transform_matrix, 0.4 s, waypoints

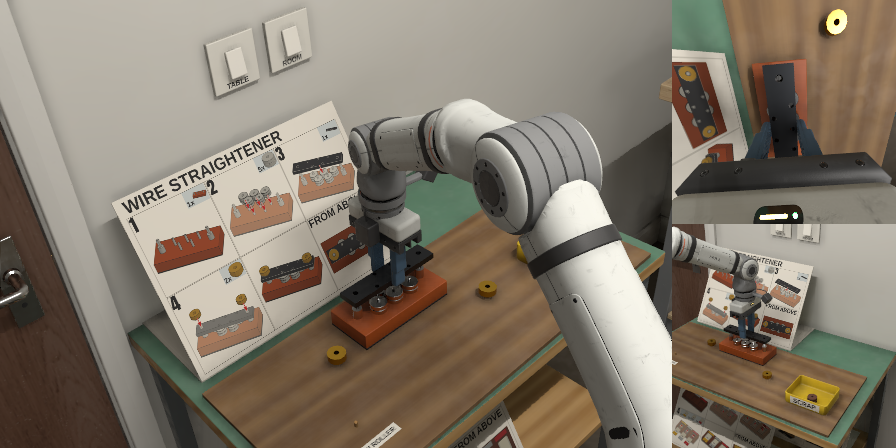R 572 -401 91, 0 -1 -100, -93 36 -1, 36. Camera 147 405 825, 44 -69 -57, -88 -47 -10
matrix: -0.364 -0.931 0.004 0.572 -0.931 0.364 -0.008 -0.401 0.006 -0.007 -1.000 0.091; gripper: 0.036

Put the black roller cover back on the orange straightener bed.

matrix: -0.364 -0.931 0.004 0.572 -0.931 0.364 -0.008 -0.401 0.006 -0.007 -1.000 0.081; gripper: 0.028
